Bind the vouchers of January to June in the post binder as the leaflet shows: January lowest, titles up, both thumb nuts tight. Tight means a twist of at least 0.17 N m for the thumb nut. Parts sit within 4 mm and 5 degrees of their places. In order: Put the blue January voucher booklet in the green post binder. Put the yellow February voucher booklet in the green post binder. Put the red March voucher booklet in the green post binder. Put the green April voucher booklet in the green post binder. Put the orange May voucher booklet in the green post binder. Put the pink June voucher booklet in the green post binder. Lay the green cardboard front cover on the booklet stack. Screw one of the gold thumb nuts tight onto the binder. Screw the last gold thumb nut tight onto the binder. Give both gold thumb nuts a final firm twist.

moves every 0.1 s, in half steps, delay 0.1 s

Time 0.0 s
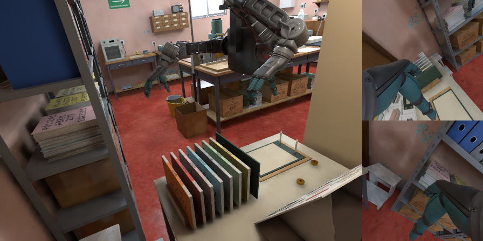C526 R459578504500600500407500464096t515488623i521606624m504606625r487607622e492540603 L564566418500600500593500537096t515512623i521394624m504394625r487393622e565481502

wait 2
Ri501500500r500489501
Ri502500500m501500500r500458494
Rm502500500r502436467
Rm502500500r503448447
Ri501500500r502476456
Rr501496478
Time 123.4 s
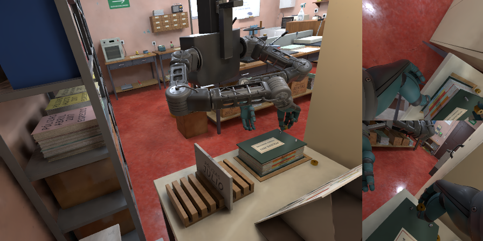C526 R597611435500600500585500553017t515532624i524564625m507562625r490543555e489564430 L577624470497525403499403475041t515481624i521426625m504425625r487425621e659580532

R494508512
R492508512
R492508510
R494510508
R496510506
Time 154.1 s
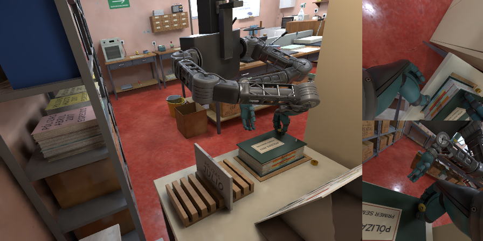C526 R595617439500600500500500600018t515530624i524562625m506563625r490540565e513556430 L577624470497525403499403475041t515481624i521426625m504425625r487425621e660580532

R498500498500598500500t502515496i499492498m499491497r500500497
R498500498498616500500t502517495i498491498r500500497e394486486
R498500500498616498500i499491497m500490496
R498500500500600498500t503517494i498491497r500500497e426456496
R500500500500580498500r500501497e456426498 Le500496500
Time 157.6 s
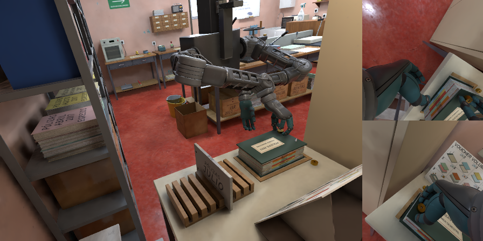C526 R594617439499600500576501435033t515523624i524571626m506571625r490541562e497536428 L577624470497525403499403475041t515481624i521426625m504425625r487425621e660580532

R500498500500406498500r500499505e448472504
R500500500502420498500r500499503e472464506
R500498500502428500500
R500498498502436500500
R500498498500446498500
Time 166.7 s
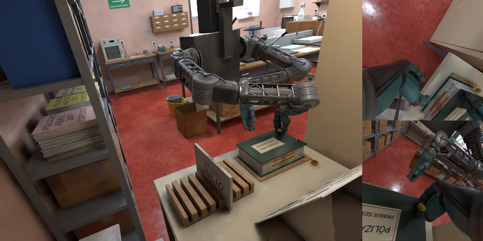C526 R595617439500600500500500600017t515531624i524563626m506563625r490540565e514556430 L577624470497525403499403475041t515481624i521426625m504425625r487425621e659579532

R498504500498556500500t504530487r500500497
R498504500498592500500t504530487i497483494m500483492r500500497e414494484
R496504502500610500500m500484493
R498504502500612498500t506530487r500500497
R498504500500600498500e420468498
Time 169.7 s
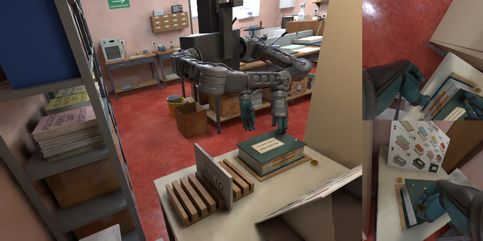C526 R595618440500600499463499407015t515533624i525562625m507563625r490543556e522549432 L577624470497525403499403475041t515481624i521426625m504425625r487425621e660580532

R500504502t499497500i500503500m500503500
Rt500495500i500505500m501505500
Rt501488500i500511500m500510500r500498504
Rt502487500i500512500m500511500r500499505
Rt502488501i499511500m500510500r500500506
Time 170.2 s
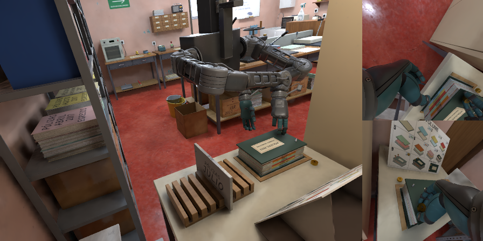C526 R595618440500600500463500407034t514523624i525570625m507572625r490541559e523549432 L577624470497525403499403475041t515481624i521426625m504425625r487425621e660580532

Rt501495500i498508500m500507500r500499506
Rt500501500i498505500r500499505
Rt500503500i498503500
Rm500501501
Ri499500501m500500501
Rt500499500i501498501m500497501
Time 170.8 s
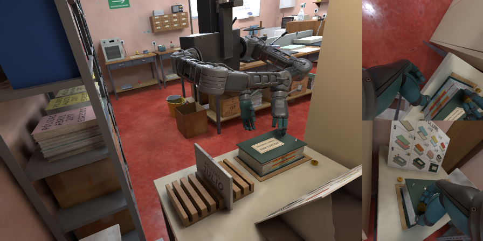C526 R595618440500600499463499407042t515520624i522576625m506577625r490541566e523549432 L577624470497525403499403475041t515481624i521426625m504425625r487425621e660580532

Ri501497500m500496500
Rt500502500i501499500m500499500
Rt500509499i500497499m500497499r500500499
Rt500511498i500497499m500497499r500500498e502488500
R500502500t501511498i500495499m500496499r500500497
R498494498t501509499i500495500m500496500r500500497e504476500
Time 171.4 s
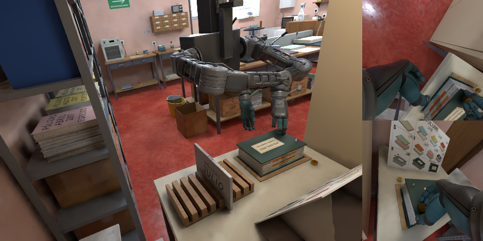C526 R595618440500600500463500407032t515526623i523573624m507573624r490541564e523547432 L577624470497525403499403475041t515481624i521426625m504425625r487425621e660580532

R500484500t501507499i500495500m500496500e502474500
R502474498500492500500t499491502i500501501m500501501r500500503e494470498
R506470490500482500500t499488502
R508474478500464500500t499489502
R514478470500446500500
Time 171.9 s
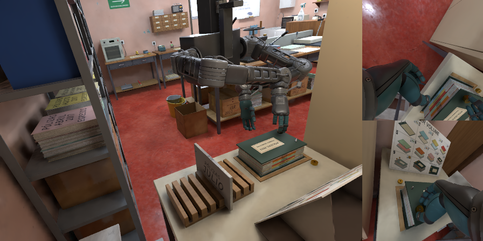C526 R596612438500600500475500403035t515522625i523571625m507572625r490541565e520540431 L577624470497525403499403475041t515481624i521426625m504425625r487425621e660580532

R518484466500430502500
R520488462500424500500
R520490460500422500500t500501500
R520488458500420500500
R520488458502420500500
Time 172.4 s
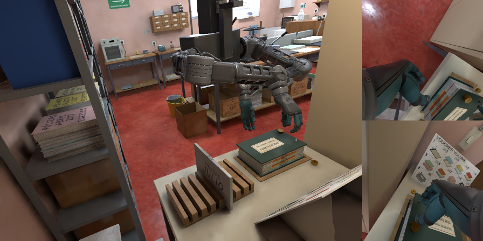C526 R600609429499600500535500406036t515521625i523572625m507572625r490541566e505537428 L577624470497525403499403475041t515481624i521426625m504425625r487425621e660580532

R520490458502420498500e446494496
R520494460502420498500
R520496460500422498500
R518500462500428498500
R518500464502436498500
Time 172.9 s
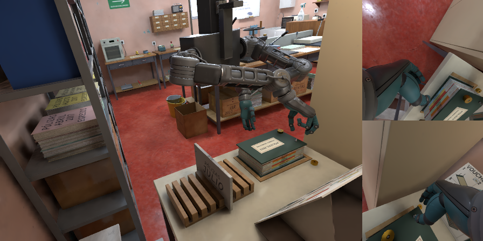C526 R605607418499600499588500452035t515522625i523572625m507572625r490541566e496537427 L577624470497525403499403475041t515481624i521426625m504425625r487425621e660580532

R518502468502440500500
R518502470500440500500
R516502470500440498500e524554500 Le500500502
R516502466500436498500e536578504
R516504464500430500500e564578510
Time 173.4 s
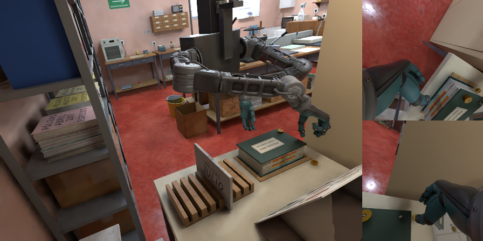C526 R610607410500600500600500505035t515522625i523572625m507572625r490541566e501549427 L577624470497525403499403475041t515481624i521426625m504425625r487425621e660580532

R516514466500432500500
R516522472498442500500
R510538480498460500500
R506554490498478500500
R500566496
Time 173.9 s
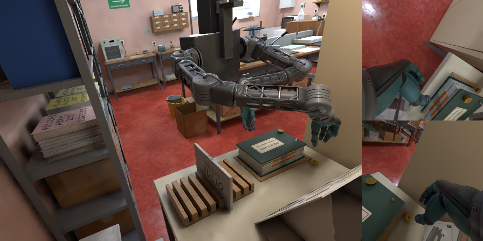C526 R613615403500600500585500552035t515522625i523572625m507572625r490541566e519559432 L577624470497525403499403475041t515481624i521426625m504425625r487425621e659580532

R500564498
R500552498500500500500
R500536498
R500520500
R500508500
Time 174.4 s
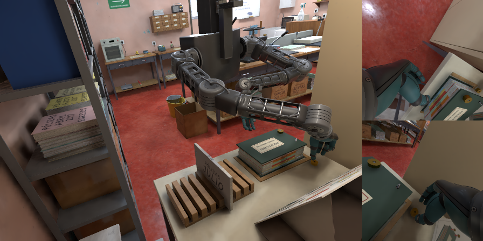C526 R613627403500600500585500553035t515522625i523572625m507572625r490541566e521565434 L577624470497525403499403475041t515481624i521426625m504425625r487425621e660580532

hold
hold
hold
R500504500
R498508500
R498516500
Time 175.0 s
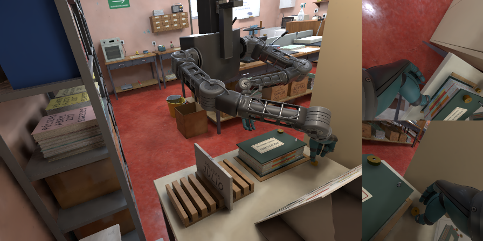C526 R613628403500600500585500553035t515522625i523572625m507572625r490541566e521565435 L577624470497525403499403475041t515481624i521426625m504425625r487425621e660580532

R498520500
R498522502
R500520502
R500520502
R500516500e504500502
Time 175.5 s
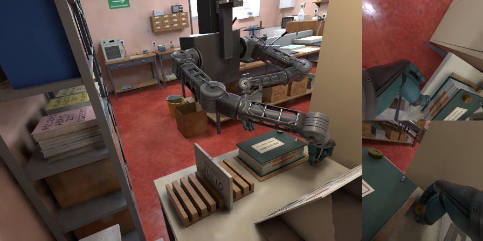C526 R613633403500600500585500553035t515522625i523572625m507572625r490541566e522568436 L577624470497525403499403475041t515481624i521426625m504425625r487425621e660580532

R500512500
hold
R500504500
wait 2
Rt500507500i500494500m500494500
Rt500513500i500488500m500488500
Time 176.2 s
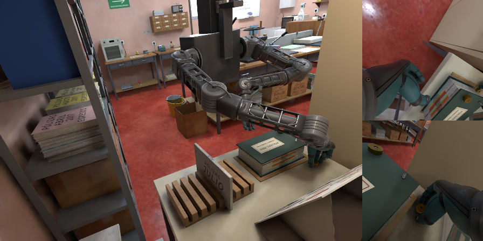C526 R613635403500600500585500553034t515522625i523571625m507571625r490541566e523568436 L577624470497525403499403475041t515481624i521426625m504425625r487425621e660580532

Ri500488500m500488500
Rt500504499i500499500m500499500
Rt500508497i500497499m500499499r500500499
Rt501515495i499495498m499497498r500500497
Rt502518494i499491497m499493497
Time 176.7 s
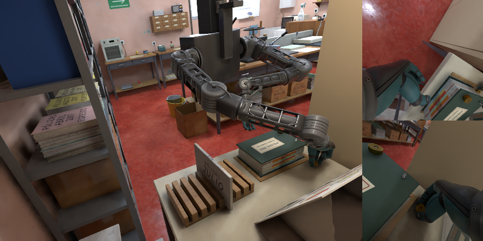C526 R613635403500600500585500553018t515531624i524564626m506563625r490541565e523568436 L577624470497525403499403475041t515481624i521426625m504425625r487425621e660580532

R500502502t502516495r500500497
Ri499490497m500493497r500500497
hold
Rr500500497
Ri498491497r500501497
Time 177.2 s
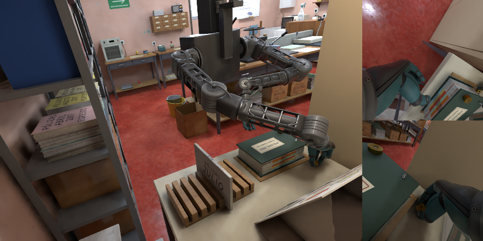C526 R613635403500600500585500553016t515531624i524563625m506562624r490541560e523568436 L577624470497525403499403475041t515481624i521426625m504425625r487425621e660580532

hold
R498496500
R498486500r500501498
R500464500
R502442498
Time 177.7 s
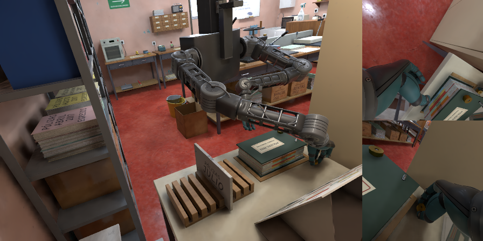C526 R613632403500600500585500553016t515531624i524563625m506562624r490542557e521566435 L577624470497525403499403475041t515481624i521426625m504425625r487425621e660580532

R502422498
R498414502
R492416510e472458482
R484430522
R474452540
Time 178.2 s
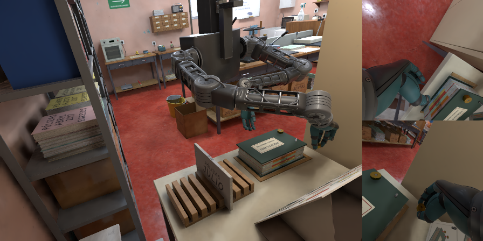C526 R612611405500600500585500553016t515531624i524563625m506562624r490542556e514557431 L577624470497525403499403475041t515481624i521426625m504425625r487425621e660580532

R464476554
R464496552t503515496i498490497r500501499
R474508540
R486512522
R496510508
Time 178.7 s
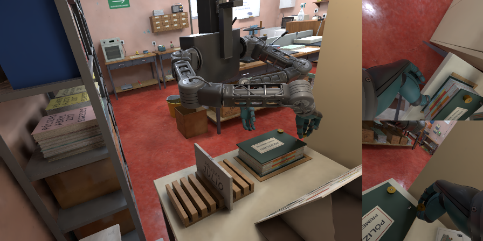C526 R604610416500600500585500553016t515531624i524563625m506561624r490543555e502558428 L577624470497525403499403475041t515481624i521426625m504425625r487425621e660580532

R500506502
R500502500
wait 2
R500500500
hold
R500502502
R498502504
R494506508
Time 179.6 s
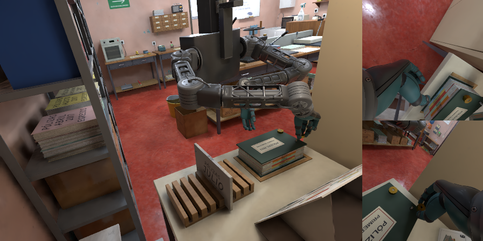C526 R604611416500600500585500553016t515531624i524563625m506561624r490543555e501558429 L577624470497525403499403475041t515481624i521426625m504425625r487425621e659580532

R492508512e488494498
R492510514
R494508514
R496508510
R498510506
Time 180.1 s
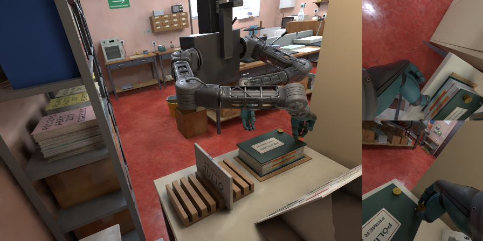C526 R602613420500600500585500553016t515531624i524563625m506561624r490543555e498558428 L577624470497525403499403475041t515481624i521426625m504425625r487425621e660580532

R498510502
R500512502
R500510500
R500510500
R500508500
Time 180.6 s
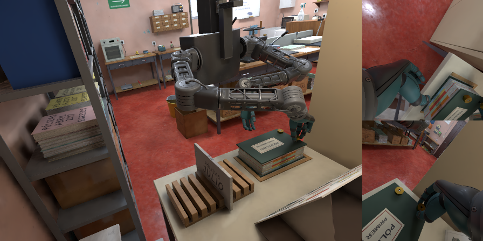C526 R602616420500600500585500553016t515531624i524563625m506561624r490543555e498559429 L577624470497525403499403475041t515481624i521426625m504425625r487425621e660580532

R500506500i498489496m500495498
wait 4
R498500500
hold
hold
R498500500500520500500
R498500500500540500500
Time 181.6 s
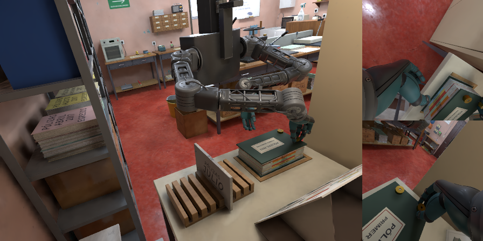C526 R602617420500600500585500552016t515531624i524563625m506561624r490543555e497559429 L577624470497525403499403475041t515481624i521426625m504425625r487425621e660580532

R498500500498556500500
R498500500500566500500
R498500500500572500500e472468496
R498500500500574500500e480480498
R498500500500574500500
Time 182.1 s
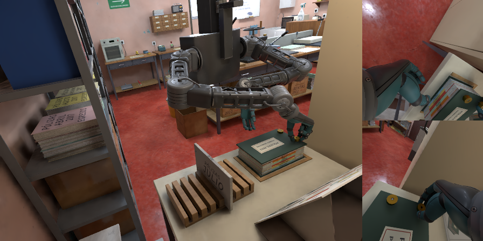C526 R602617420499600500600501499016t515531624i524563625m506562624r490543555e490554428 L577624470497525403499403475041t515481624i521426625m504425625r487425621e660580532

R498500500500576498500
R498500500500580500500
R500500502500588500500
R500500500500596500500
R500500500500606500500e570514504
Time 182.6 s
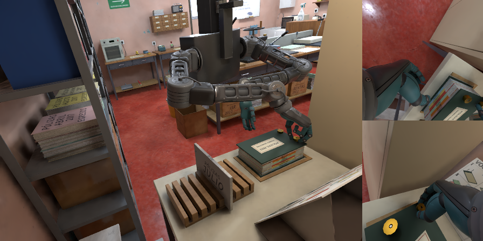C526 R602617420500600501574501432016t515531624i524563625m506562624r490543555e495557428 L577624470497525403499403475041t515481624i521426625m504425625r487425621e660580532

R500500500500614500500
R502500500498620500500
R500500500498612502500e602520524
R500498500500572502500
R500498500500528502500
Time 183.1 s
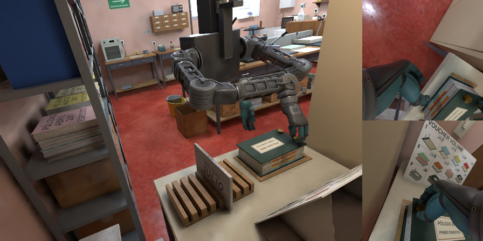C526 R602617421500600500481500402016t514531624i524562625m506561624r490543555e516561432 L577624470497525403499403475041t515481624i521426625m504425625r487425621e659580532

Rt504516495
hold
Rt503512497i498492498m500497499
R500500498500496500500t501504499i499497499m500499500
R500500498500486500500t500499500i500501500m500501500
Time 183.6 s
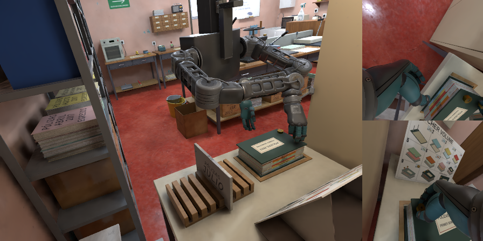C526 R602617421500600500480500402017t515531624i524563625m506562624r490543555e517561432 L577624470497525403499403475041t515481624i521426625m504425625r487425621e659580532

R500498498500450500500t500497500i500503500m500503500
R500498500500412500500t500496500i500505500m500506500e426482480
R498498500500392500500t500493499i500507500m500508500r500498504
R498498500500388500500i500505500m500506500r500497506e406478486
R500498500500390500500t500497500m500503501r500498508
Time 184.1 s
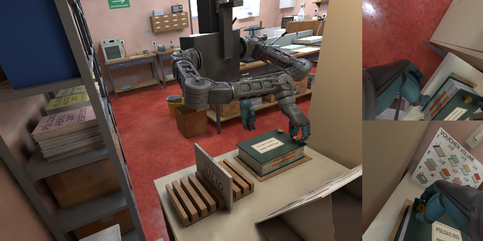C526 R602616420499600500551500414032t515523624i524570625m506570625r490541559e499557428 L577624470497525403499403475041t515481624i521426625m504425625r487425621e660580532

R500500500502392500500e434474496
R500500502502404500500r500500505e456468496
R500498500502416498500t500501500
R500500500502424498500
R502498498502426498500
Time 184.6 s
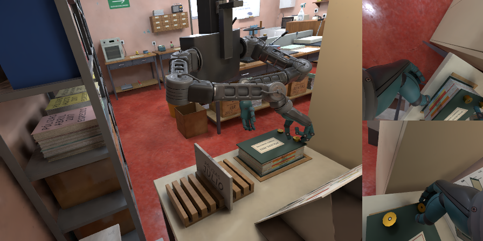C526 R602616421499600500596501473033t515523624i524570625m506570625r490541566e489552428 L577624470497525403499403475041t515481624i521426625m504425625r487425621e660580532

R502500498502428500500
R502500498502428500500
R500500500500422500500e534516502
R500500500500416500500
R502500500500412500500
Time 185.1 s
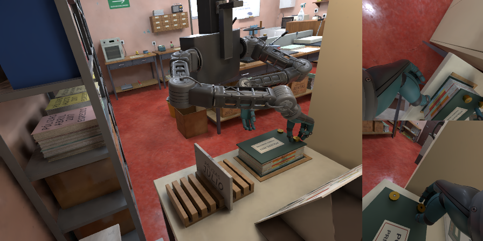C526 R602616420499600499589501547033t515523624i524570625m506570625r490541566e497556428 L577624470497525403499403475041t515481624i521426625m504425625r487425621e659580532

R502502500502402500500e590516512
R502502500500392500500
R502500498500388500500
R502502500500388500500
R502502500498388502500e634478552
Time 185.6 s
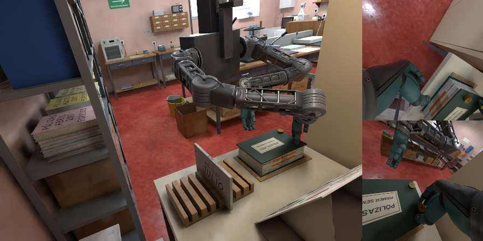C526 R602616420501600501524499597033t515523624i524570625m506570625r490541566e524559434 L577624470497525403499403475041t515481624i521426625m504425625r487425621e659580532

R502502500498400502500
R502498498498442502500
R498500500498480502500
R496500496
hold
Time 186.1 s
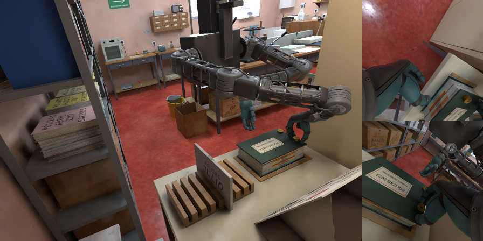C526 R602617420500600501468499595033t515523624i524570625m506570625r490541566e539556442 L577624470497525403499403475041t515481624i521426625m504425625r487425621e660580532

R502500500498500502500
hold
Rt500508500i500493500m500491500
R500500500500502500500t500512500i500489500m500488500
R500500500500504500500t500511500i500489500m500492500
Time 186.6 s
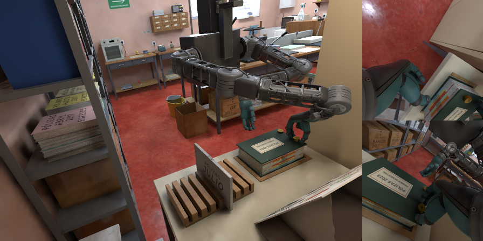C526 R602617420499600500468500595025t515526624i524567625m506566626r490541566e540556442 L577624470497525403499403475041t515481624i521426625m504425625r487425621e659580532

R500500500500506500500t500504500i500495500m500499499
R500500500500508500500t501505498i499499499m500497498
R500502500500512500500t501512496i498495498m500492497r500500497
R500502500500528500500t502517494i498493497m500491496
R498502498498568500500i499492497r500500497
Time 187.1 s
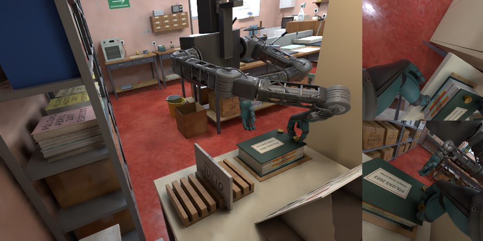C526 R602617420499600500476500597017t515531624i524563625m506562625r490541564e536557440 L577624470497525403499403475041t515481624i521426625m504425625r487425621e660580532

R496500498498604498500t502517494i499491497m500490496r500500497e378512442
R496500500500622498500t502519494i499490497
R496500500502622498500r500500497e360504462
R496500500500614498500i498490497m499489496r500500497
R496500502500606498500e398472484
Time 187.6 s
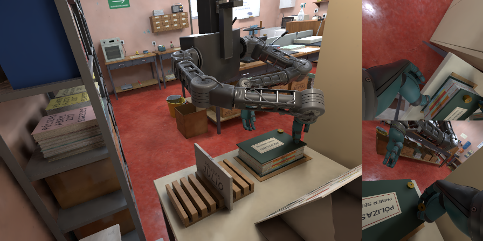C526 R602617420499600499565501576016t514531624i525563625m507562625r490541560e504558429 L577624470497525403499403475041t515481624i521426625m504425625r487425621e660580532

R496500502500592498500r500501497
R498500502500578498500
R498500502500572498500
R498500502500568498500t504519493r500501499e476462498
R498500502500566500500e492452498 Le500496500
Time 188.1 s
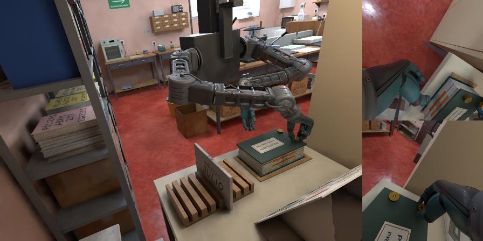C526 R602617420500600500600500510016t514531624i524563625m506562626r490542557e491549427 L577624470497525403499403475041t515481624i521426625m504425625r487425621e659579532

R498500502500564500500
R498500504500562500500
R498500504500566502500e514492500
R500500504498576502500
R500500502498586500500
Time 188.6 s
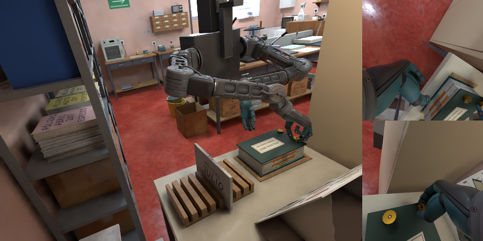C526 R602617421500600501588501452016t515532624i524563625m506562626r490542556e493545427 L577624470497525403499403475041t515481624i521426625m504425625r487425621e660580532

R500500502498596500500e558510502
R502500502498610502500
R502498500498620502500e604516514
R502498500498624502500
R502498500498598502500e586518522
